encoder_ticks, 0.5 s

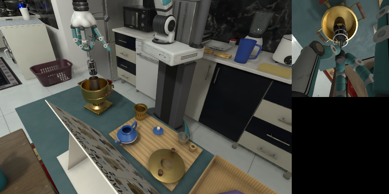R joints -8 15 99 0 66 -18, 570 76 1115, 0 0 -100, 89 45 0, 13, tips 0 -14 146, 95 -31 143, 8 12 146, -9 12 146, -90 -29 145. Torso joints 699. Base. Camera 756 805 1341, -48 -67 -57, -83 56 3
1953,2218,3175,2051,2799,1840,13,0,-14,146,95,-31,143,8,12,146,-9,12,146,-90,-29,145,699,0,0,2048

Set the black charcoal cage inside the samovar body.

1955,2226,3187,2047,2778,1843,0,0,-3,140,100,-32,140,3,4,141,-2,3,140,-90,-29,145,699,0,0,2048
